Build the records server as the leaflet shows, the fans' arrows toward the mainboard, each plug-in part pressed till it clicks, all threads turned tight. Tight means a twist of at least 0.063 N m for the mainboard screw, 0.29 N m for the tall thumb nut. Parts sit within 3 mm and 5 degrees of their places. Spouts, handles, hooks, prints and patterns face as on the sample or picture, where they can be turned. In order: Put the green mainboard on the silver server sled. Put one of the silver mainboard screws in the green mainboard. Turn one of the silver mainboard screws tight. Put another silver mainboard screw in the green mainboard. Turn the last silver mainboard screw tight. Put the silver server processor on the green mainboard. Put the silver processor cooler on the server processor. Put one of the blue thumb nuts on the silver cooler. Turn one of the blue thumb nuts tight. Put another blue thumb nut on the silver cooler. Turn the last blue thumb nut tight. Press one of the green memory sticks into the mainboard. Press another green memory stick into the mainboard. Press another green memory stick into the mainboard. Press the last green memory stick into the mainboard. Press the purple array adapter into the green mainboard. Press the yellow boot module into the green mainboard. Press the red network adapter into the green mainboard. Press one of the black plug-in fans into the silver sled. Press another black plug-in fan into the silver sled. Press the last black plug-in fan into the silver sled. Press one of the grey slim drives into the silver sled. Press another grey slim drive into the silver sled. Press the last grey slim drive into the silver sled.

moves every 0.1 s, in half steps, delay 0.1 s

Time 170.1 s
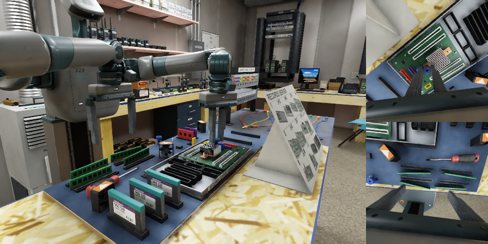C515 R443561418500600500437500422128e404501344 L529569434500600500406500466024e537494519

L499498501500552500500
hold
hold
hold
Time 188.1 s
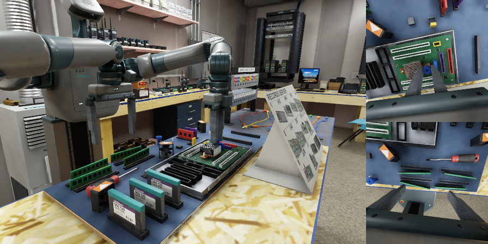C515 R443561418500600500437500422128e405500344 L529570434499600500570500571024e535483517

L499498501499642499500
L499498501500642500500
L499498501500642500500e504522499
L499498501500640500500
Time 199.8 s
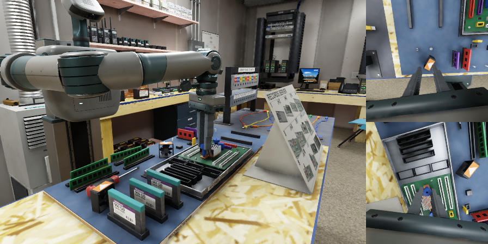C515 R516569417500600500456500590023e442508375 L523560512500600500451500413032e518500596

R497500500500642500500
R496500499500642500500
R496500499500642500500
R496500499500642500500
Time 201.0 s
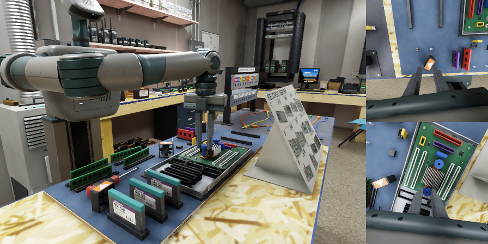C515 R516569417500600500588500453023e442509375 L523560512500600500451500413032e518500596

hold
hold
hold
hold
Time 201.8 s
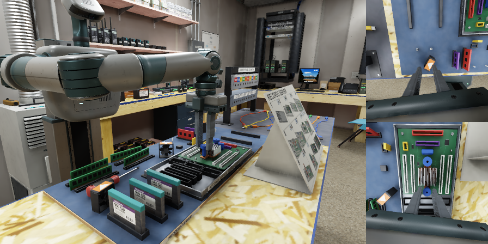C515 R516569417500600500574500433030e442509375 L523560512500600500451500413032e518500596

R497494500501376499500
R497494500501364499500
R497496500500362500500
R497498500499360499500
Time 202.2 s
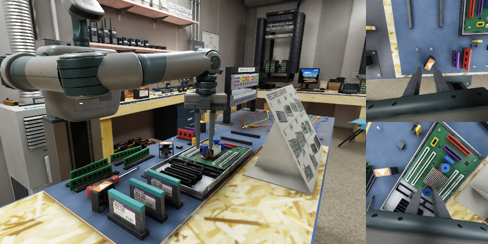C515 R516568417500600500600500496030e442508374 L523560512500600500451500413032e518500596

R497498500499360499500
R497498500500360500500
R497498500500360500500
R497498500500360500500
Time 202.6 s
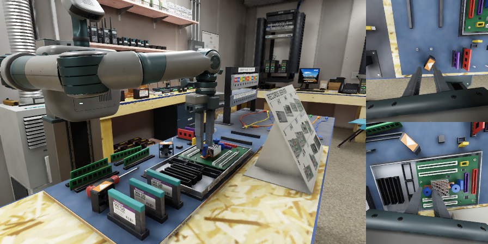C515 R516568417500600500571500571030e442508374 L523560512500600500451500413032e518500596

R497498500500360500500
R497498500500360500500
R497498500500358500500
R497498500500358500500
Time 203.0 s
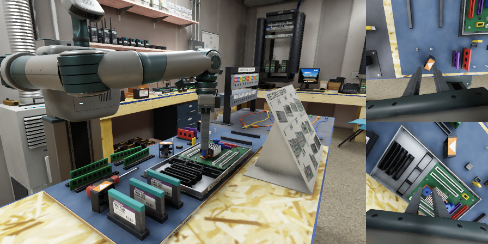C515 R516568417500600500496500600030e442507375 L523560512500600500451500413032e518500596

R497498500501360499500
R497498500501360499500
R496498499500360500500
R497498500499360499500
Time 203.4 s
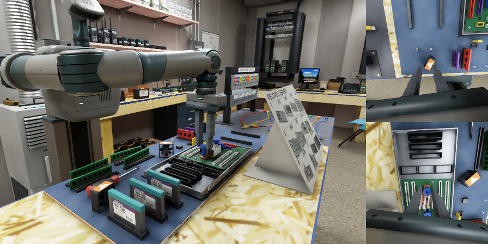C515 R516568417500600500423500564030e442507374 L523560512500600500451500413032e518500596

R497498500499360499500
R497498500500360500500
R497498500500360500500
R497498500500360500500
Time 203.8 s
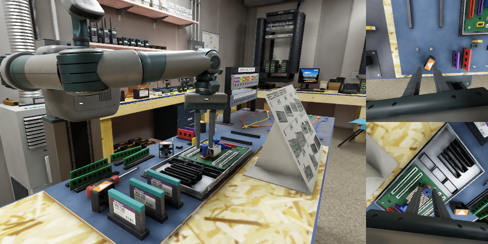C515 R516568417500600500401500487030e442507374 L523560512500600500451500413032e518500596

R497498500500360500500
R497500500500360500500
R497502500500360500500
R497502500500358500500
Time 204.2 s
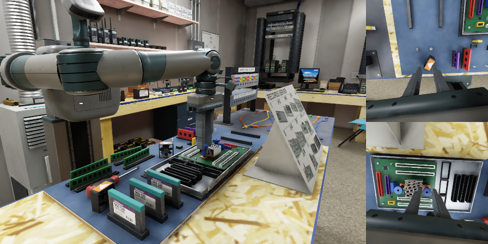C515 R516569417500600500443500418030e442506374 L523560512500600500451500413032e518500596

R497500500500360500500
R497500500500392500500
R497498500499438499500
hold
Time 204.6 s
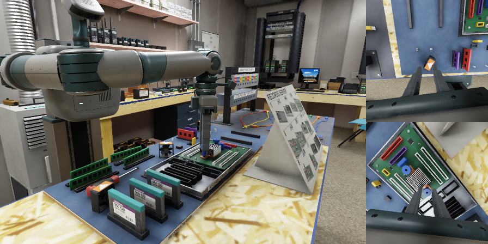C515 R516569417500600500516500401030e442507375 L523560512500600500451500413032e518500596

hold
hold
R496498499500512500470
R496498499500530500500
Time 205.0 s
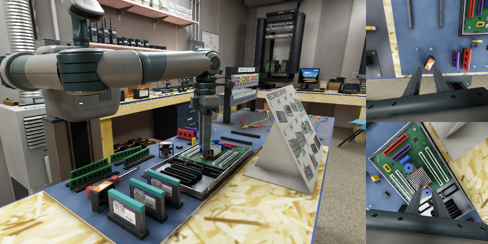C515 R516569417500600500518500402030e442506374 L523560512500600500451500413032e518500596

R497498500501568501500
R497498500500604500500
R497498500500630500500
R497498500500640500500
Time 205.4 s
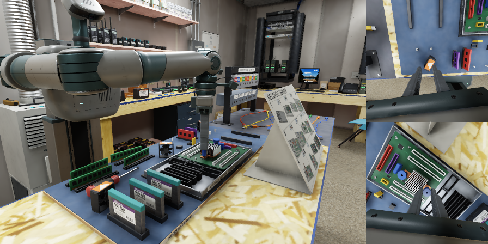C515 R516569417500600500476500403024e442506374 L523560512500600500451500413032e518500597

R497498500500644500500
R497498500500646500500
R497498500501646499500e504514501
R497498500501646499500
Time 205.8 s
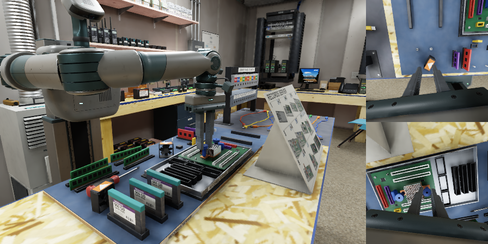C515 R516569417500600500411500454024e442506375 L523560512500600500451500413032e518500596

R497498500501644499500
R497498500500644500500
R497498500500644500500
R497498500501646499500
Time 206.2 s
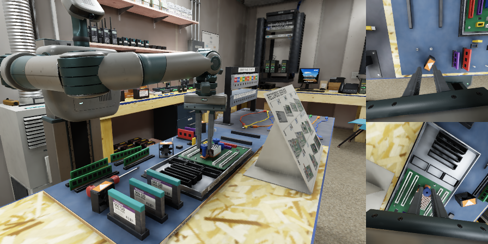C515 R516569417500600500407500537024e442508375 L523560512500600500451500413032e518500596

R497498500501646499500
R497498500500644500500
R497498500500644500500
R497498500500644500500
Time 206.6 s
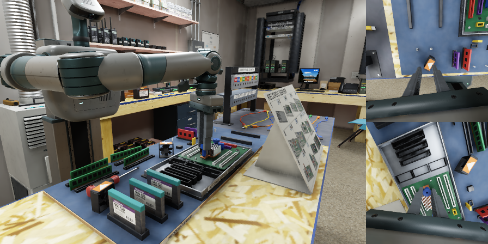C515 R516569417500600500467500594024e442508375 L523560512500600500451500413032e518500597

R497498500500646500500
R497498500500646500500
R497498500500646500500
R497498500500644500500
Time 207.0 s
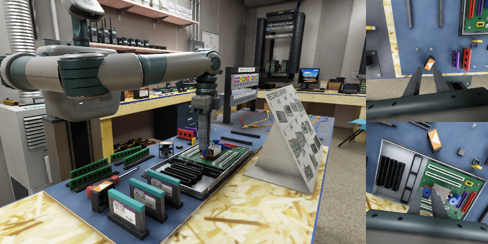C515 R516569417500600500549500587024e442509375 L523560512500600500451500413032e518500597

R497498500500644500500
R497498500500644500500
R497498500500646500500
R497498500500646500500
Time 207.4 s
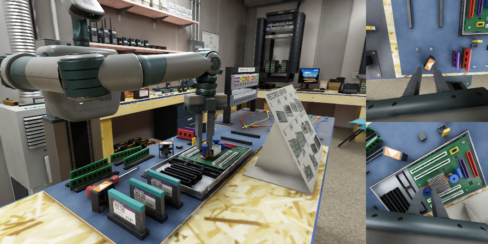C515 R516569417500600500598500520024e442509375 L523560512500600500451500413032e518500597

R497498500500644500500
R497498500500636500500
R497498500500598500500
hold
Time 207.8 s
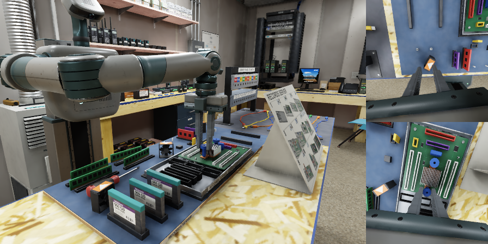C515 R516569417500600500581500442024e442510375 L523560512500600500451500413032e518500596

hold
hold
hold
hold
R496498499500500500510
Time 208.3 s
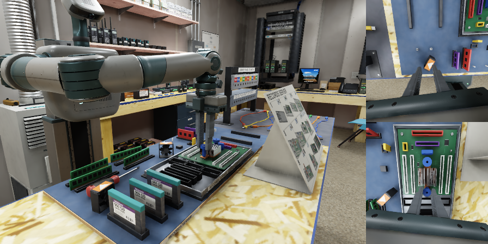C515 R516569417500600500572500431024e442510375 L523560512500600500451500413032e518500596

R496496499500492500507
R496494499500454500500
R497494500500410500500
R497496500500378500500
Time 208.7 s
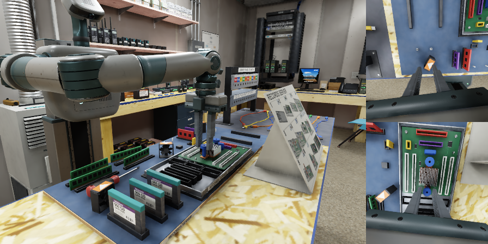C515 R516569417500600500581500442031e442510375 L523560512500600500451500413032e518500597

R497498500500364500500
R497498500501362499500
R497496500501360499500
R497496500501360499500
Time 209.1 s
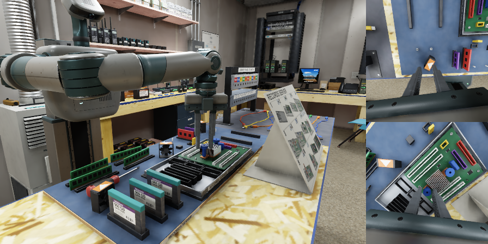C515 R516569417500600500599500516031e442509375 L523560512500600500451500413032e518500597

R497498500499360499500
R497498500499360499500
R497498500499360499500
R497498500500360500500
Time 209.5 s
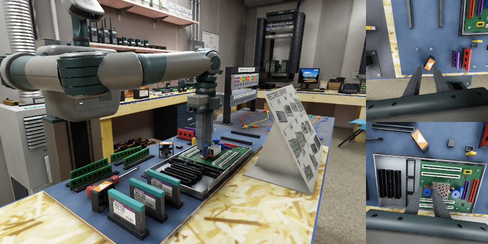C515 R516569417500600500555500584031e442508374 L523560512500600500451500413032e518500597

R497498500500360500500
R497498500500358500500
R497498500500358500500
R497498500500360500500
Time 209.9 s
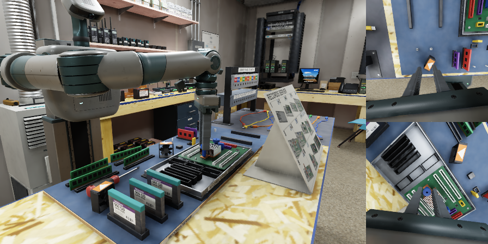C515 R516569417500600500465500594031e442507375 L523560512500600500451500413032e518500596

R497498500500360500500
R497498500500360500500
R497498500500360500500
R497498500500360500500
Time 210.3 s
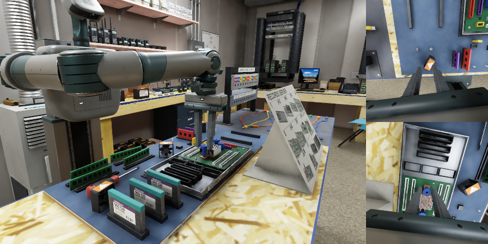C515 R516569417500600500412500547031e442507375 L523560512500600500451500413032e518500596

R497498500500360500500
R497498500500360500500
R497498500500360500500
R497498500500360500500
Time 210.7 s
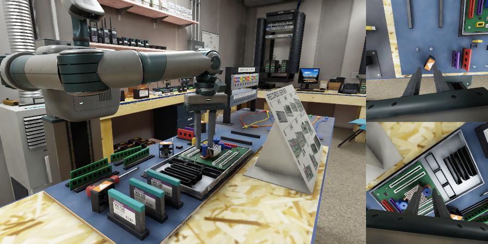C515 R516569417500600500406500467031e442507375 L523560512500600500451500413032e518500596

R497500500500360500500
R497502500500360500500
R497502500500358500500
R496500499500360500500
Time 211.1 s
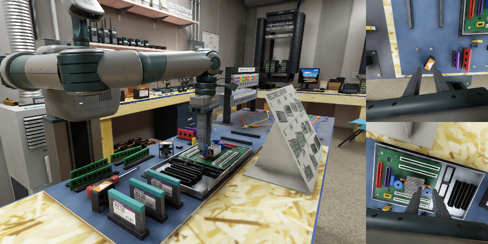C515 R516569417500600500461500408031e442507375 L523560512500600500451500413032e518500596

R496498499500392500500
R497498500500438500500
R497498500
hold
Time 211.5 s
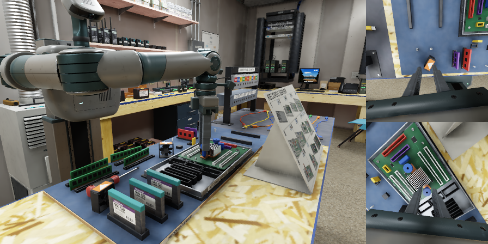C515 R516569417500600500517500401031e442507374 L523560512500600500451500413032e518500596

hold
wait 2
R497498500500512500469
R497496500500530500500
R497496500500568500500
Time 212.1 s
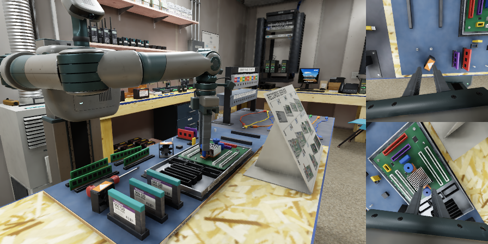C515 R516569417500600500517500401024e442507374 L523560512500600500451500413032e518500597

R497496500501604499500
R499496499501630499500
R499496499500642500500
R499496499500644500500e503512503
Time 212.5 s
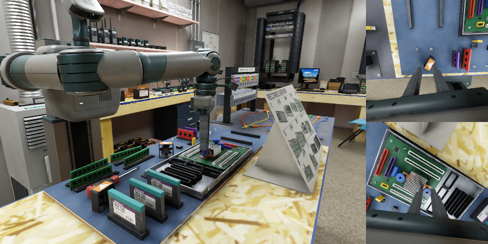C515 R516569417500600500466500406024e442507374 L523560512500600500451500413032e518500597

R499496499500644500500
R499498499500644500500
R499498499500646500500
R497498497500646500500
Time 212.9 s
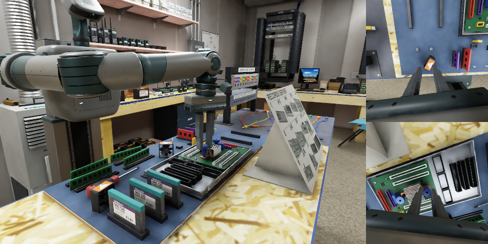C515 R516569417500600500407500463024e442508375 L523560512500600500451500413032e518500597

R496498499500646500500
R496498499500644500500
R496498499500644500500
R496498499500644500500
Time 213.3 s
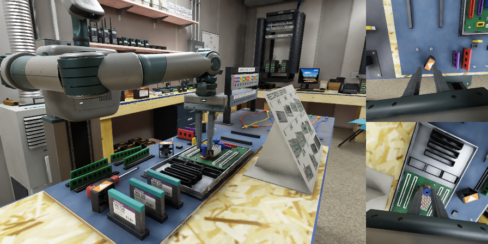C515 R516569417500600500412500547024e442508375 L523560512500600500451500413032e518500596

R496498499500646500500
R496498499500646500500
R496498499500646500500
R496498499500644500500
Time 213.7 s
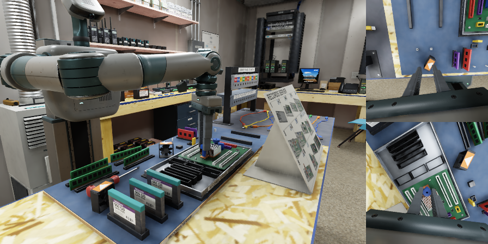C515 R516569417500600500477500597024e442509374 L523560512500600500451500413032e518500596

R496498499500644500500
R496498499500644500500
R497498500500646500500
R497498500500646500500
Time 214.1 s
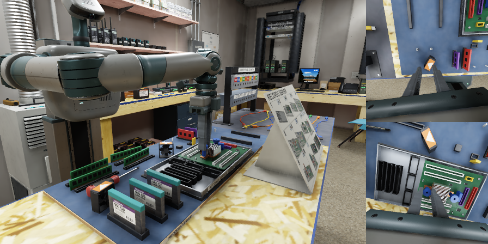C515 R516570417500600500558500581024e442509374 L523560512500600500451500413032e518500596

R497498500500646500500
R497498500500644500500
R497498500500644500500
R497498500501644499500
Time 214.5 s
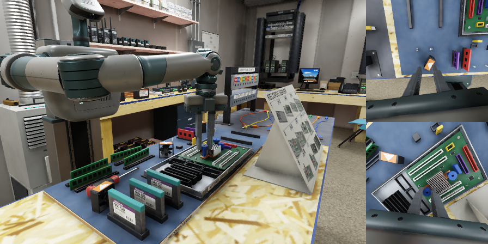C515 R516570417500600500600500509024e442510375 L523560512500600500451500413032e518500596

R497498500501638499500
R497498500500598500500
R497498500500552500500
hold
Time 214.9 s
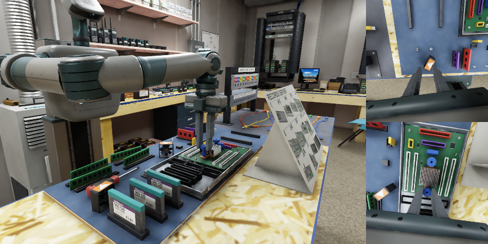C515 R516570417500600500574500433024e442510375 L523560512500600500451500413032e518500596

hold
hold
hold
R497496500500500500510
R497494500500492500507
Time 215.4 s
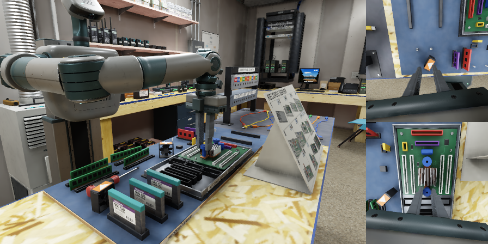C515 R516570417500600500572500430024e442510375 L523560512500600500451500413032e518500596

R497494500500454500500
R497494500500410500500
R497496500501378499500
R497496500501364499500
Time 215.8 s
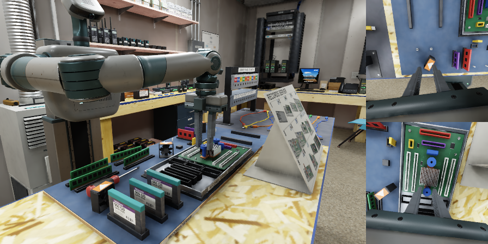C515 R516569417500600500585500448031e442510375 L523560512500600500451500413032e518500597

R497498500500360500500
R497498500499360499500
R497498500499360499500
R497498500501360499500
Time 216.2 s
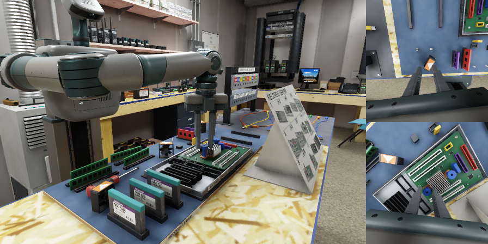C515 R516569417500600500597500526031e442509375 L523560512500600500451500413032e518500597

R496498499500360500500
R496498499500360500500
R497496500500360500500
R497496500500360500500
